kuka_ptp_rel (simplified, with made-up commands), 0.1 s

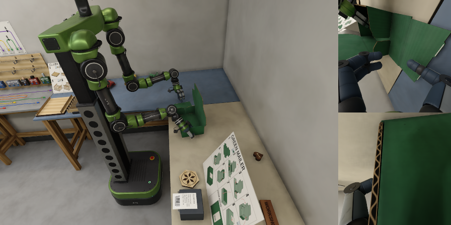R joints -21 -3 93 -50 -70 -56, 562 -137 14, 59 11 -80, -18 98 0, 6, tips 0 -13 128, 12 11 129, -12 9 130. L joints 17 -1 99 15 -94 -87, 495 201 56, 30 -77 -57, -15 55 -82, 48, tips 0 33 129, 12 -32 131, -12 -32 131. Torso joints 717. Base. Camera 499 -1074 992, -7 77 -63, 100 2 -10

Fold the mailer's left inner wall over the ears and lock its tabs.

R: GRIP(0.2)
L: PTP_REL {A1 0.07, A2 -0.08, A3 0.57, A4 -2.35, A5 0.60, A6 -2.73}
L: GRIP(47.9)
